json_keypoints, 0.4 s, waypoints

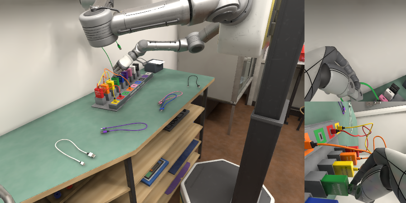R 739 134 940, 65 36 -67, -37 92 13, 0, tips 18 44 133, 18 59 135, 7 49 68, -11 46 60. L 747 151 1209, -6 -57 -82, -99 11 0, 0, tips 19 -47 124, 19 -58 125, 7 -48 67, -11 -47 60. Base. Camera -154 916 1373, 54 -69 -48, -80 -59 -4
{"right": {"points": [661.0, 90.8, 1020.2, 742.8, 124.8, 938.6, 735.4, 143.2, 941.3], "thumb": [17.5, 43.9, 133.5], "index": [17.7, 58.8, 134.9], "middle": [7.1, 48.6, 67.6], "ring": [-11.5, 46.4, 60.5]}, "left": {"points": [754.3, 219.7, 1307.1, 737.1, 151.9, 1209.1, 756.9, 149.7, 1209.2], "thumb": [18.9, -46.8, 123.8], "index": [19.5, -57.5, 124.9], "middle": [7.1, -48.4, 67.4], "ring": [-10.9, -47.0, 60.3]}, "base": [0.0, 0.0, 0.000]}

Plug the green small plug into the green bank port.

{"right": {"points": [659.0, 95.6, 1018.3, 742.1, 126.3, 936.7, 735.0, 144.8, 938.9], "thumb": [18.5, 53.8, 129.5], "index": [19.7, 49.2, 131.4], "middle": [7.1, 48.6, 67.4], "ring": [-11.5, 46.5, 60.5]}, "left": {"points": [756.5, 220.5, 1305.9, 738.7, 152.6, 1208.0, 759.4, 150.4, 1208.0], "thumb": [23.7, -79.8, 101.0], "index": [26.2, -26.5, 100.0], "middle": [7.1, -48.4, 67.3]}, "base": [0.0, 0.1, 0.001]}
